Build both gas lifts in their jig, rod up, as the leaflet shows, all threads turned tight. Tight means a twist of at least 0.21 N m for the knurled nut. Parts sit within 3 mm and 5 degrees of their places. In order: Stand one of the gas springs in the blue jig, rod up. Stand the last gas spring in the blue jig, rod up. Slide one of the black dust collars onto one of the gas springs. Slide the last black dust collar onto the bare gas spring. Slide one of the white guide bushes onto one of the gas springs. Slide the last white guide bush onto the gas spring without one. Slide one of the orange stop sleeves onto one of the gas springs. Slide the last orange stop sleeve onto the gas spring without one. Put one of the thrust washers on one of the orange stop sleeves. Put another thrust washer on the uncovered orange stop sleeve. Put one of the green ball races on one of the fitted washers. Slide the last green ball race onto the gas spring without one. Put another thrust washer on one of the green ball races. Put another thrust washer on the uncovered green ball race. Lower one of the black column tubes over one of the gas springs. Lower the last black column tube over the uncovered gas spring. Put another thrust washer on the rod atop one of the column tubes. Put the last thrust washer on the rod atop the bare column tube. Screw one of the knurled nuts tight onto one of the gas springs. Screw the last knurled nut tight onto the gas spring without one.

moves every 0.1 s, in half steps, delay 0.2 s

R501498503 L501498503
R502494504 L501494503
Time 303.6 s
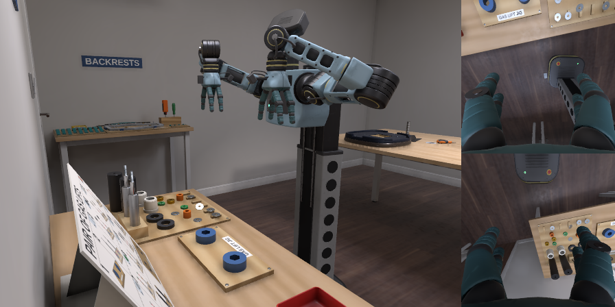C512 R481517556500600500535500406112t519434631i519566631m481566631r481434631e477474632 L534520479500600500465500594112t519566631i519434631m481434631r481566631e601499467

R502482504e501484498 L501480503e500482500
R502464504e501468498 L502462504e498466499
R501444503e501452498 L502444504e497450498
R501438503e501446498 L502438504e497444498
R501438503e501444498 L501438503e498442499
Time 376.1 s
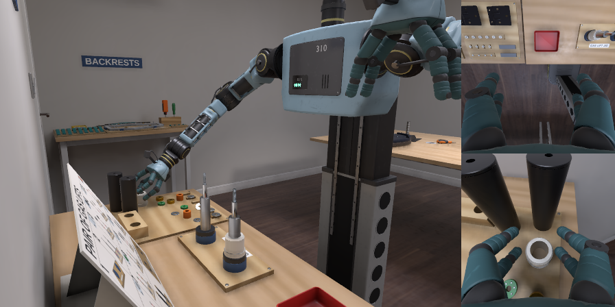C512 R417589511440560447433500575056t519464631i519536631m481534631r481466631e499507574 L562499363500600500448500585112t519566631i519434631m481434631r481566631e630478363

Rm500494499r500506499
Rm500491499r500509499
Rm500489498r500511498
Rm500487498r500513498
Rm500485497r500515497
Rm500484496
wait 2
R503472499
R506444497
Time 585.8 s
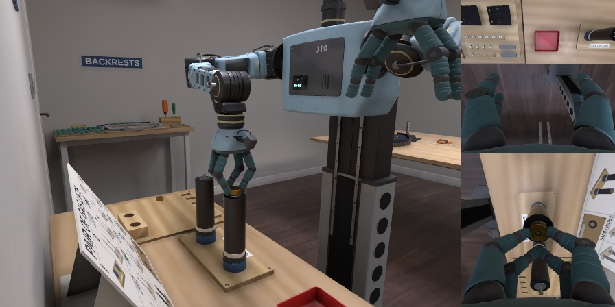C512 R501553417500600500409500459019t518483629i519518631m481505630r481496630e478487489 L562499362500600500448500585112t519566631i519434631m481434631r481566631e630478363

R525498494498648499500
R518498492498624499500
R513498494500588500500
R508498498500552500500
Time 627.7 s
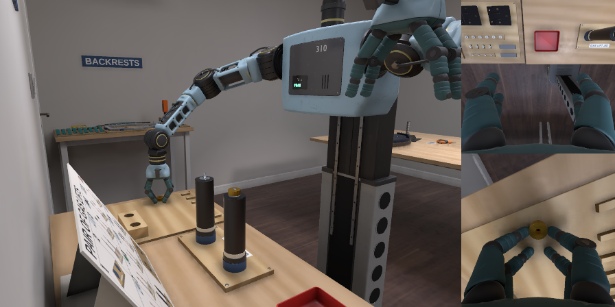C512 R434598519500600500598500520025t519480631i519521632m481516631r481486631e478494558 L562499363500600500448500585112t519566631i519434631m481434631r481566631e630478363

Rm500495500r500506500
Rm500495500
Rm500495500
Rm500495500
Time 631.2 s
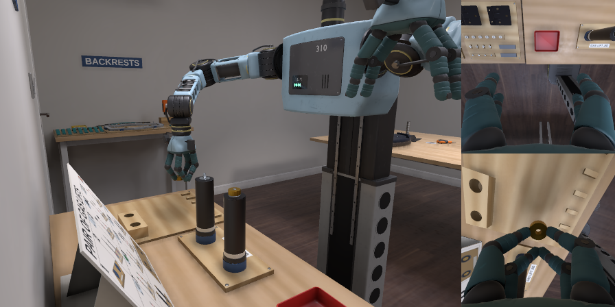C512 R462567483500600500565500576020t518483630i519518631m481506630r481496631e474484553 L562499363500600500448500585112t519566631i519434631m481434631r481566631e630478363

R573430411498450499500
R575436412498450499500
R574444414498450499500e485476403
R574462414500450500500
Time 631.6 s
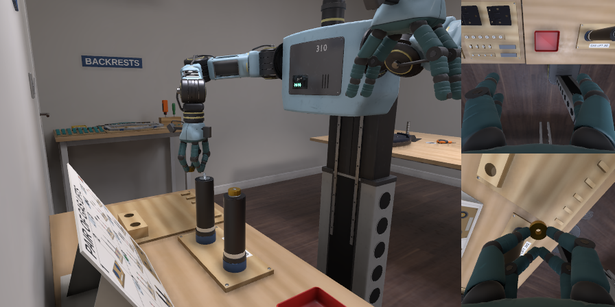C512 R476554467500600500538500592020t518483630i519518631m481506630r481496631e470482541 L562499363500600500448500585112t519566631i519434631m481434631r481566631e630478363

R570482416500450500500
R562500427500456500500
R549510441498466499500
R533510464498478499500
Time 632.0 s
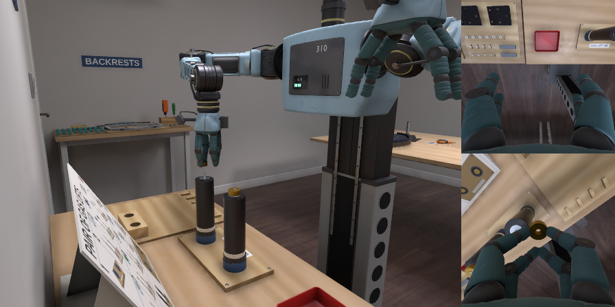C512 R487547453500600501511499599020t518483630i519518631m481506630r481496631e468479525 L562499362500600500448500585112t519566631i519434631m481434631r481566631e630478363

hold
R506502497
hold
hold
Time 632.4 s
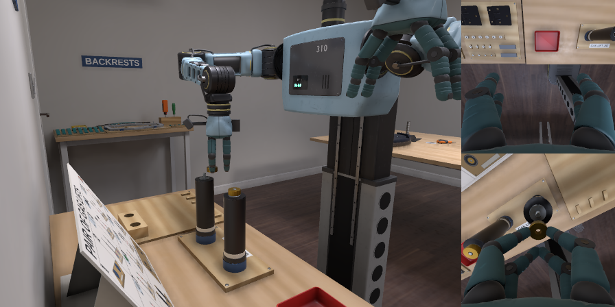C512 R493549445500600501496499600020t518483630i519518631m481506630r481496631e469480516 L562499362500600500448500585112t519566631i519434631m481434631r481566631e630478363

hold
Rt500518493
hold
R500500504
hold
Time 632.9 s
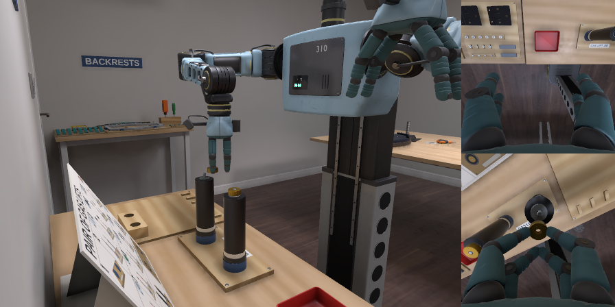C512 R494549444500600500495500600020t518483630i519518631m481506630r481496631e469480515 L562499362500600500448500585112t519566631i519434631m481434631r481566631e630478363

hold
R500498504
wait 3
R489498503
R477498503
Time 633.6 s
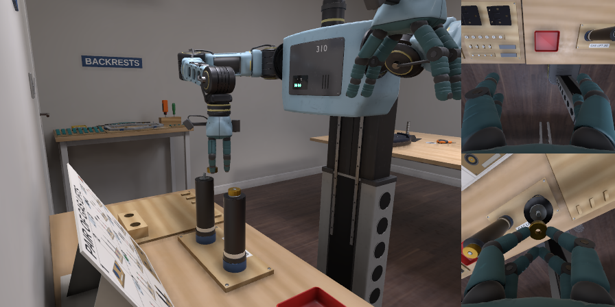C512 R493549445500600500495500600020t518482630i519518631m481506630r481496631e469480516 L562499362500600500448500585112t519566631i519434631m481434631r481566631e630478363

R470498503
R472498504
R480500502
R489502503
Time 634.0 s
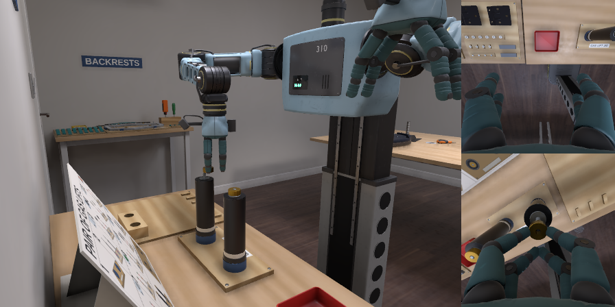C512 R490549445500600500495500600020t518482630i519518631m481506630r481496631e468480517 L562499362500600500448500585112t519566631i519434631m481434631r481566631e630478363

R496504502
R501506503
R501506503
R501508503
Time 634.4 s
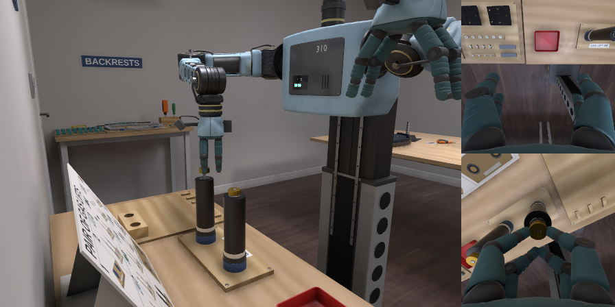C512 R488549445500600500495500600020t518482630i519518631m481506630r481496631e468480518 L562499362500600500448500585112t519566631i519434631m481434631r481566631e630478363

R501512503
R501516503
hold
R501508503
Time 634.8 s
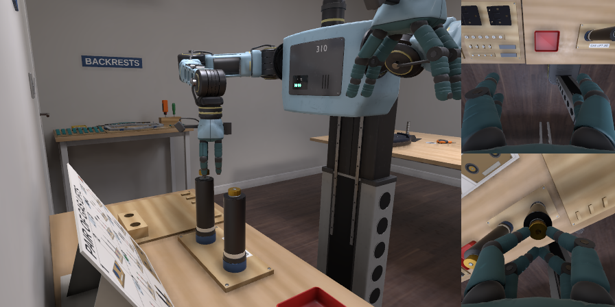C512 R488551445500600500495500600020t518482630i519518631m481506630r481496631e468481517 L562499362500600500448500585112t519566631i519434631m481434631r481566631e630478363

hold
hold
hold
hold
R501502498500524500500
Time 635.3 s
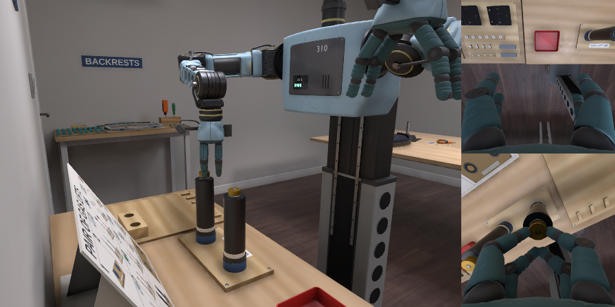C512 R488552445500600500495500600020t518482630i519518631m481506630r481496631e469482517 L562499362500600500448500585112t519566631i519434631m481434631r481566631e630478363

R501502494500552500500
R498502487498594499500e502504489
R493502484498624499500e503504483
R488502481498646499500e503506483
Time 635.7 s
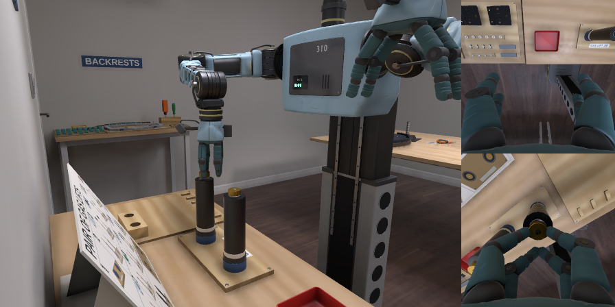C512 R488552444500600500510500599020t518482630i519518631m481506630r481496631e469482517 L562499362500600500448500585112t519566631i519434631m481434631r481566631e630478363

R484504484500656500500e503506483
R480504486500660500500
R477504491500662500500
R476502497498662499500
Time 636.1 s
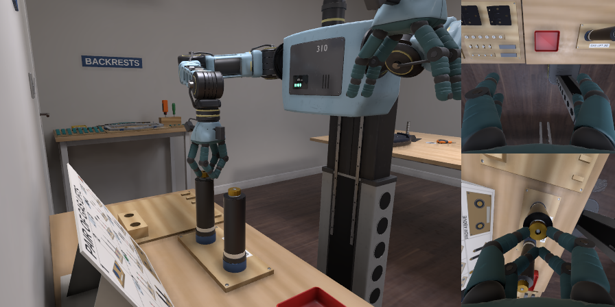C512 R486552441500600500577500564020t518482630i519518631m481506630r481496631e469483514 L562499362500600500448500585112t519566631i519434631m481434631r481566631e630478363

R473502503498662499500
R474502508498660499500e499508509
R476504514500660500500e498502515
R480504518500660500500
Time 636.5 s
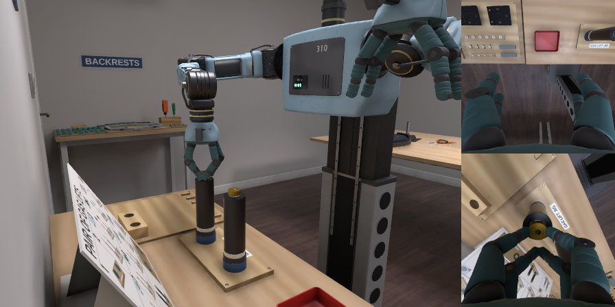C512 R482552440500600500598500482020t518482630i519518631m481506630r481496631e469484514 L562499362500600500448500585112t519566631i519434631m481434631r481566631e630478363

R482504522500662500500
R487504525500662500500
R493504528500662500500e498508527
R499504530500662500500e498504527
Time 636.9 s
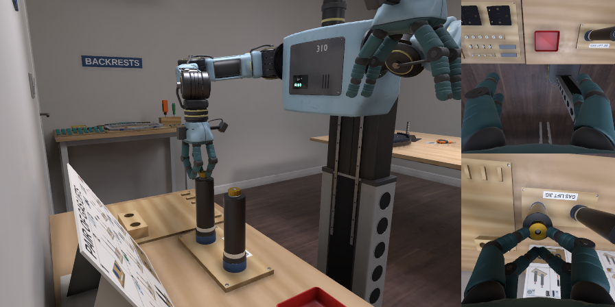C512 R479552442501600500550500413020t518482630i519518631m481506630r481496631e469485517 L562499362500600500448500585112t519566631i519434631m481434631r481566631e630478363

R503502530502662501500
R509502528502662501500
R515504525502660501500
R520504521500660500500
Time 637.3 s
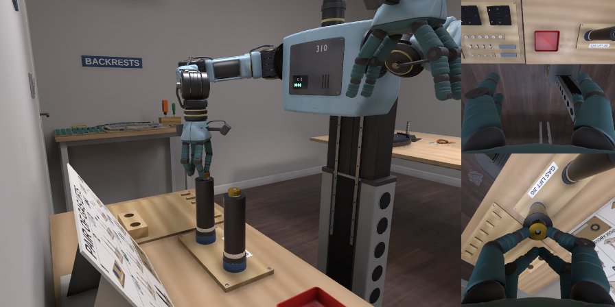C512 R479552446500600500465500406020t518482630i519518631m481506630r481496631e469486521 L562499363500600500448500585112t519566631i519434631m481434631r481566631e630478363

R522504518500660500500e502514508
R525504513500662500500e501512505
R526504506500662500500e502512501
R526504499500662500500e502514492
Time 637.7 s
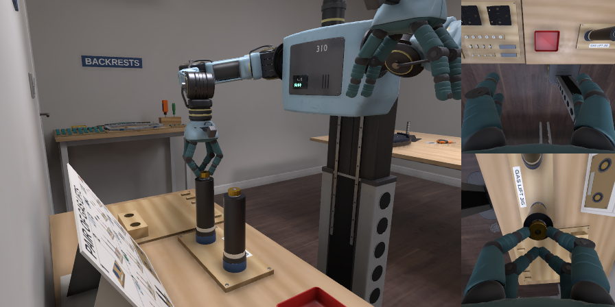C512 R482552449500600500406500466020t518482630i519518631m481506630r481496631e469488524 L562499363500600500448500585112t519566631i519434631m481434631r481566631e630478363

R525504496500656500500e504516486
R520504493501636498500
R516502493501610498500
R509502496501570498500
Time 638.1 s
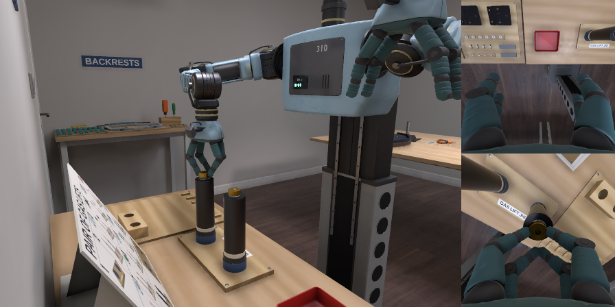C512 R486552449500600499413500550020t518482630i519518631m481506630r481496631e469490524 L562499362500600500448500585112t519566631i519434631m481434631r481566631e630478363

R505504499500538500500
hold
hold
hold
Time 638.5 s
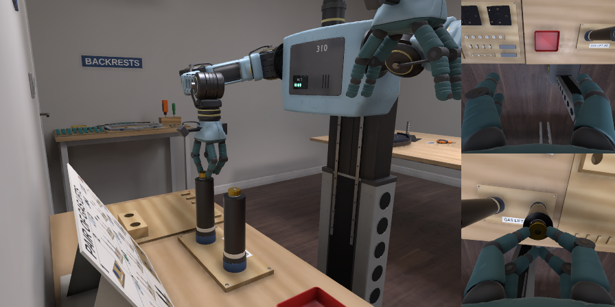C512 R487552447500600500439500579020t518482630i519518631m481506630r481496631e469492522 L562499362500600500448500585112t519566631i519434631m481434631r481566631e630478363

R501502503
R501502503501500498500t500510497i500483493m500485492r500516491
Rt501500500i500501500m500499500r500499500
R500500504501488498500t500498500i500502500m500502500r500498500
R496498507500464500500t500496500i500504500m500504500r500496500
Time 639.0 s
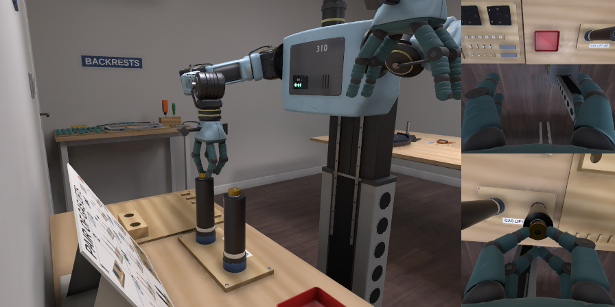C512 R487552447500600500440500580020t518482630i519518631m481506630r481496631e469492522 L562499362500600500448500585112t519566631i519434631m481434631r481566631e630478363

R491496511500430500500t500490500i500508500m500515500r500486500
R486496512500392500500t500490500i500509500m500516500r500482500e497484510
R481496512500364500500t500496500i500504500e497482510
R478498510500348500500t500502500i500499500e497480505
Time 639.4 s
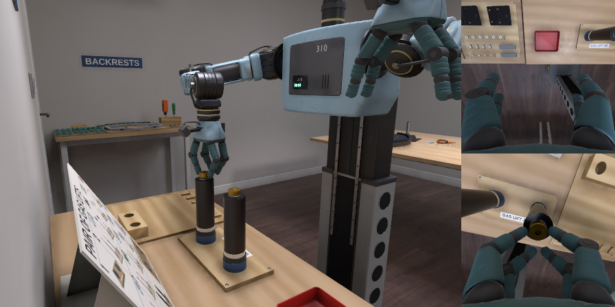C512 R486552448500600500423500564034t519475631i519524631m481515631r481487631e469492522 L562499362500600500448500585112t519566631i519434631m481434631r481566631e630478363

R476498505500344500500m500503500e497482501
R475500499500342500500e497484501
R478500494500340500500e498486496
R478500490500340500500
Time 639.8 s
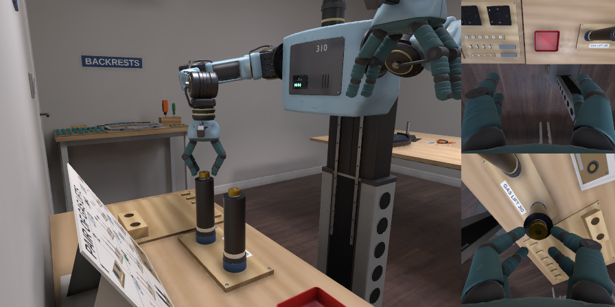C512 R483552449500600500400500499036t519474631i519526631m481524631r481476631e469489524 L562499362500600500448500585112t519566631i519434631m481434631r481566631e630478363

R483500485500340500500
R487498483500340500500
R492498479500340500500e500488477
R497498477500340500500
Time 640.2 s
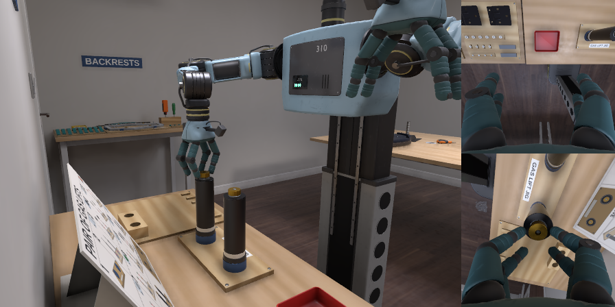C512 R480552447500600500436500423035t519475631i519525631m481525631r481475631e469487522 L562499362500600500448500585112t519566631i519434631m481434631r481566631e630478363

R503500479500340500500
R509500480498342499500
R513500482498342499500e502490478
R518498485498340499500
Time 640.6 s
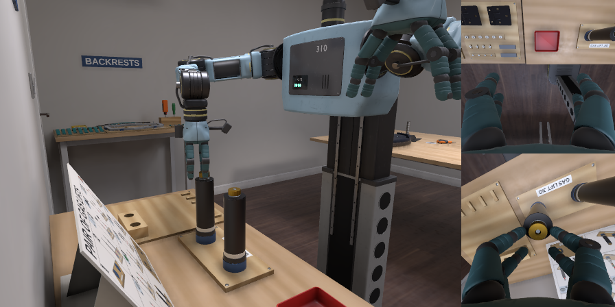C512 R479552443500600501529501404035t519475631i519525631m481525631r481475631e469485519 L562499362500600500448500585112t519566631i519434631m481434631r481566631e630478363

R520498489499340502500
R523498493499340502500
R524500498500340500500
R526500504500340500500e501490491
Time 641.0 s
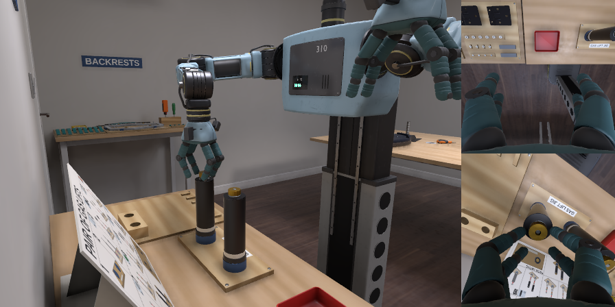C512 R482552440500600500592500461035t519475631i519525631m481525631r481475631e469484515 L562499362500600500448500585112t519566631i519434631m481434631r481566631e630478363

R524500510500342500500
R524498514500342500500
R519498518500342500500
R516500524500340500500
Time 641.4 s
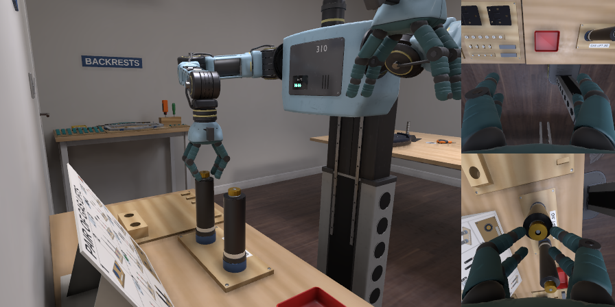C512 R485552440500600500589500546035t519475631i519525631m481525631r481475631e469483514 L562499362500600500448500585112t519566631i519434631m481434631r481566631e630478363

R512500523500354500500e497492517
R508500521500376500500e498492511
R503498515500412500500e497488512
R501498510500448500500
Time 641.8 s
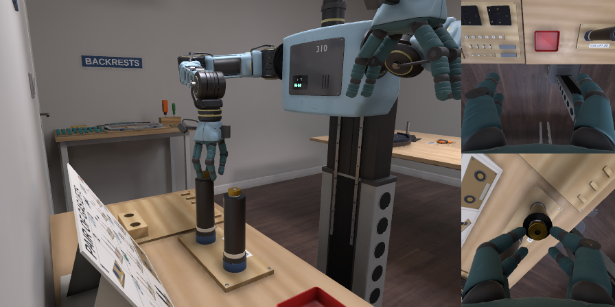C512 R488552443500600500525500597035t519475631i519525631m481525631r481475631e469483516 L562499362500600500448500585112t519566631i519434631m481434631r481566631e630478363

hold
hold
hold
hold
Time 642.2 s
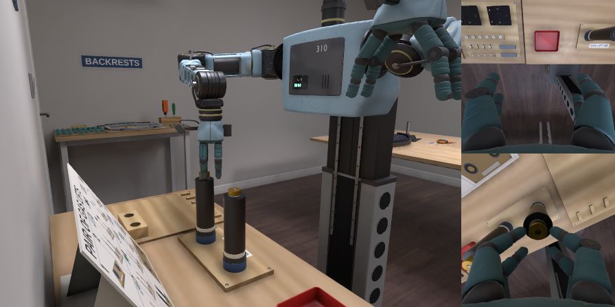C512 R488552445500600500495500600035t519475631i519525631m481525631r481475631e468481517 L562499362500600500448500585112t519566631i519434631m481434631r481566631e630478363

R501500503t500504500i500496500m500495500r500505500
R499502502
Rt500504500i500496500m500495500r500505500
Rt500504500i500496500m500495500r500505500
Rt500504500i500496500m500495500r500505500
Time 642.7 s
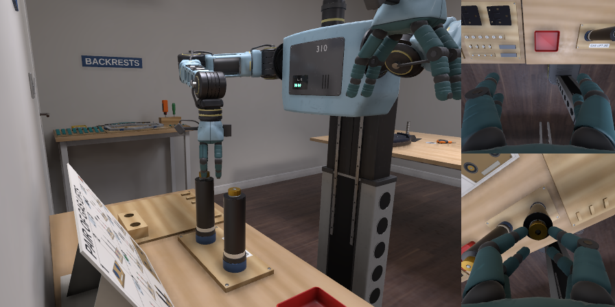C512 R488552445500600500495500600029t519477631i519523631m481522631r481478631e469481517 L562499362500600500448500585112t519566631i519434631m481434631r481566631e630478363

Rt500504500i500496500m500495500r500505500
Rt500499500i500501500m500495500r500505500
Rm500495500r500505500
Rm500495500r500505500
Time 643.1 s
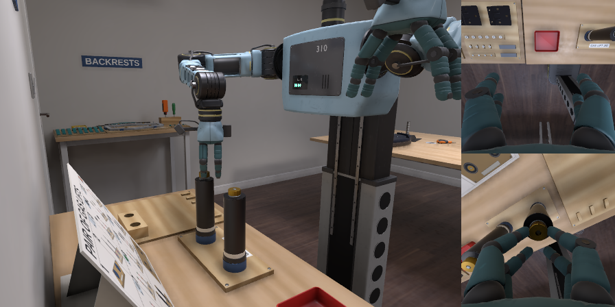C512 R488552445500600500495500600023t519481631i519520631m481515631r481484631e468481517 L562499362500600500448500585112t519566631i519434631m481434631r481566631e630478363

Rm500495500r500505500
Rm500495500r500505500
Rm500495500r500505500
Rm500495500r500505500
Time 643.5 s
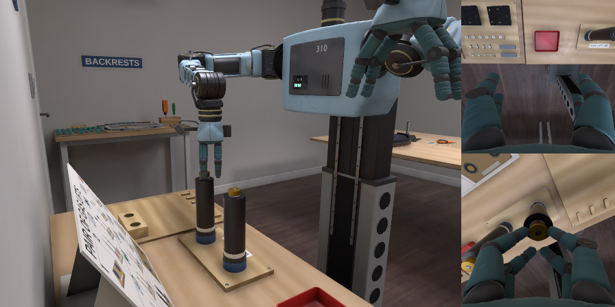C512 R488552445500600500495500600026t519479631i519521631m481510631r481490631e468481517 L562499362500600500448500585112t519566631i519434631m481434631r481566631e630478363

Rt500507498i500489496m500490495r500510495
Rt500520491i500469485m500472481r500528481
R501500503498504499500t500501500i500497499m500495498r500505498
R501498498500526500500t500513495i500478491m500477487r500523487
R501498494500552500500t500525487i500461476m500463470r500538469
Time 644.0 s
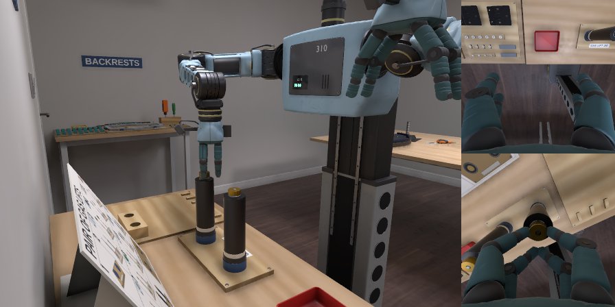C512 R488552445500600500495500600021t519482630i519519630m481505630r481495630e468481517 L562499362500600500448500585112t519566631i519434631m481434631r481566631e630478363

R500498488500592500500t500532481i500455466m500457458r500544458
R496498484500624500500
R490498482500646500500e503506483
R484498484499656502500t500530483e502502489
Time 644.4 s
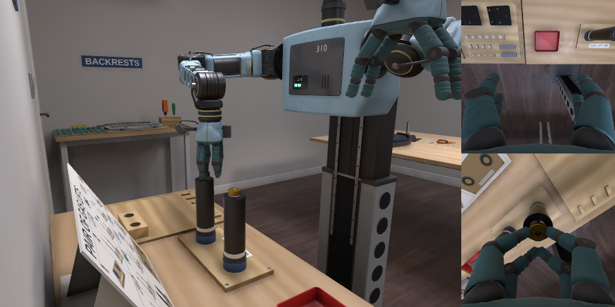C512 R488552444500600501518499598019t518483629i519518630m481505630r481495630e469482516 L562499362500600500448500585112t519566631i519434631m481434631r481566631e630478363

R481498489499658502500
R476498493499660502500
R475498499500660500500
R475498504500662500500e500504504
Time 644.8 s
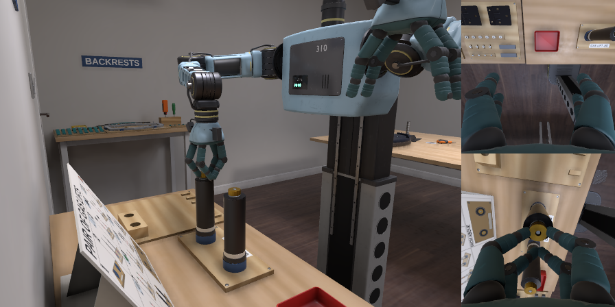C512 R486552441500600500578499563019t518483629i519518630m481505630r481496630e469483514 L562499362500600500448500585112t519566631i519434631m481434631r481566631e630478363

R476498509500660500500
R477498515499660502500
R482498519501660503500
R486498524502660501500
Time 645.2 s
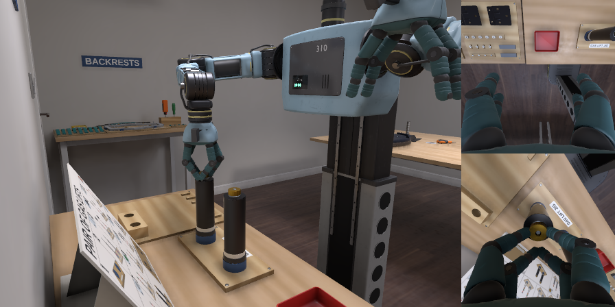C512 R482552440501600500595499470019t518483629i519518630m481505630r481496630e469484515 L562499362500600500448500585112t519566631i519434631m481434631r481566631e630478363

R491498527500662500500e498506522
R495498527500662500500e498504522
R502498529500662500500e498502522
R507498527500660500500e499506521
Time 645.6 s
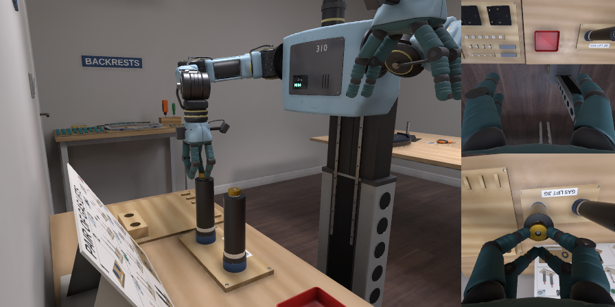C512 R479552443500600500538500407019t518483629i519518630m481505630r481496630e469486519 L562499362500600500448500585112t519566631i519434631m481434631r481566631e631478363

R513498526500660500500e500510519
R516498524501660498500e500510519
R521498519501660498500e501510510
R524498514501660498500e501512510
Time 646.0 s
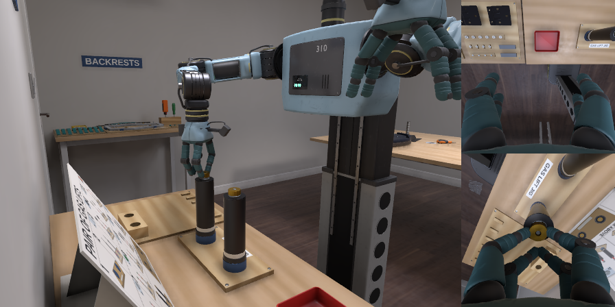C512 R479552447500600500462500407019t518483629i519518630m481505630r481496630e469487522 L562499362500600500448500585112t519566631i519434631m481434631r481566631e630478363

R527498509500660500500e502514501
R527498505500662500500e502514497
R527498497500662500500e503518490
R525498494500658500500e504516486
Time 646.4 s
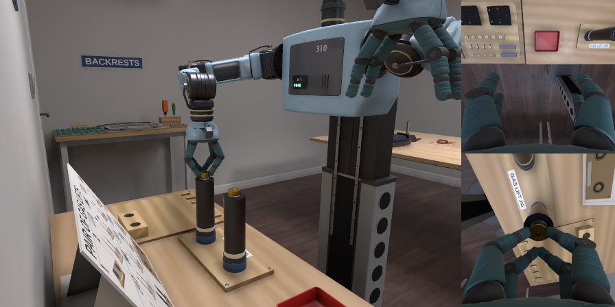C512 R483552449500600500402500481019t518483629i519518630m481505630r481496630e469489524 L562499362500600500448500585112t519566631i519434631m481434631r481566631e630478363

R519498491500636500500e503514488
R515498490498608499500e503510488
R510498494498568499500
R505498499498536499500
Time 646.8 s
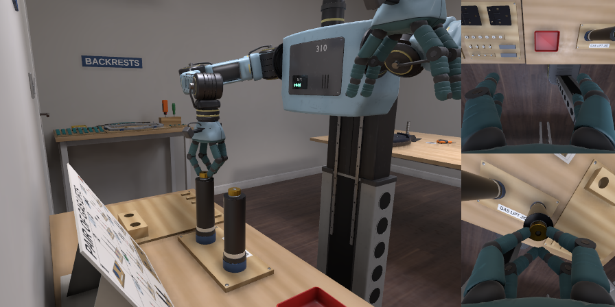C512 R486552448500600501421499561019t518483629i519518630m481505630r481496630e469491522 L562499362500600500448500585112t519566631i519434631m481434631r481566631e630478363

hold
hold
hold
hold
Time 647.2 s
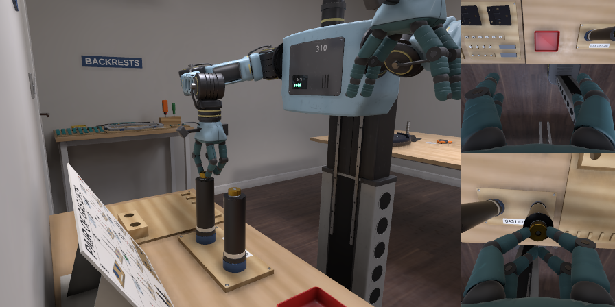C512 R487552447500600500443500582019t518483629i519518630m481505630r481496630e470492521 L562499362500600500448500585112t519566631i519434631m481434631r481566631e630478363

Rt500516493i500473487m500474483r500526483
R501496503500496500500t500499500i500499500m500499500r500499500
R497496505500476500500t500498500i500502500m500502500r500498500
R492496509500448500500t500496500i500504500m500504500r500496500
R486498512500408500500t500492501i500508500m500514500r500488500
R482498515500376500500t500489501i500509500m500517500r500483500
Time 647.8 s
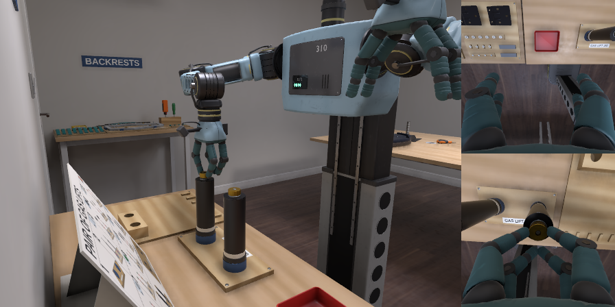C512 R487552447500600500438500578024t518480630i519520631m481507631r481493631e469492521 L562499362500600500448500585112t519566631i519434631m481434631r481566631e630478363

R478500513500354500500t500495501i500505500e496484514
R476500509498344499500t500501501i500499501e497482510
R475500504498340499500t500504501m500504500e497482501
R476498497500340500500e498484496
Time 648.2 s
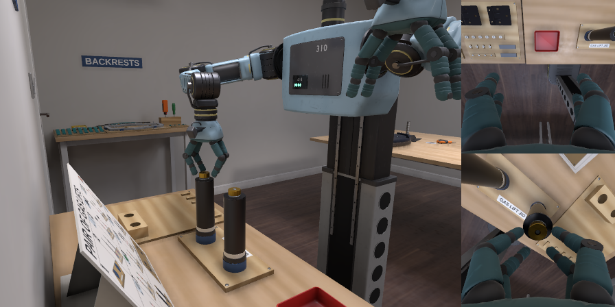C512 R484552449500600501403500524040t518472631i519528631m481522631r481478631e469490523 L562499362500600500448500585112t519566631i519434631m481434631r481566631e630478363

R479498492500340500500i500499500e498486492
R480498486500340500500e498486487
R484500484500338500500
R488500481500338500500
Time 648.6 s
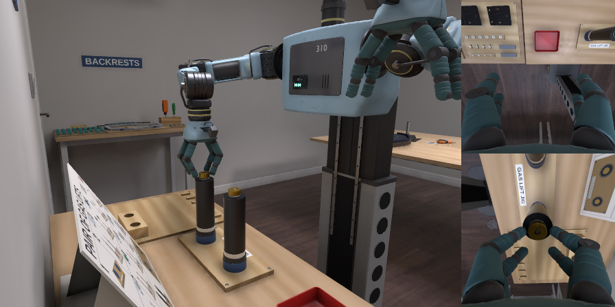C512 R481552448500600500413500450034t518475631i519525631m481525631r481475631e469488523 L562499362500600500448500585112t519566631i519434631m481434631r481566631e630478363

R494498478498338499500
R500498477498340499500e501492475
R506498478498340499500e501488475
R509498480499340502500
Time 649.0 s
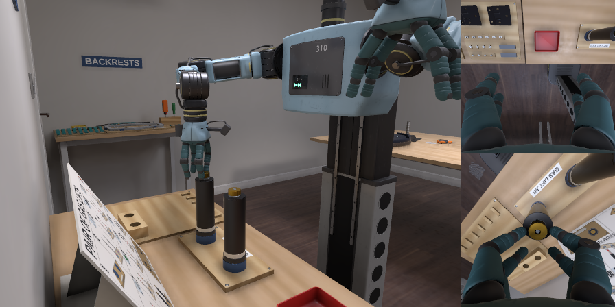C512 R478552445501600500495500400034t518475631i519525631m481525631r481475631e469487520 L562499362500600500448500585112t519566631i519434631m481434631r481566631e630478363

R515498483499340502500
R518498485499340502500
R522500490500340500500e502494480
R525500496500338500500e502494485
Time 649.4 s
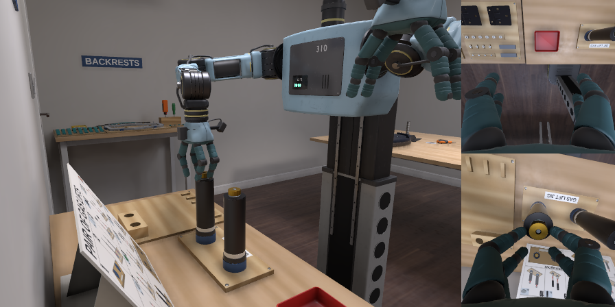C512 R480552441500600500573500432034t518475631i519525631m481525631r481475631e469485516 L562499362500600500448500585112t519566631i519434631m481434631r481566631e630478363

R527500502500338500500e501490491
R526500506500340500500e500494496
R523498511500340500500e499492502
R520498517500340500500e499494506
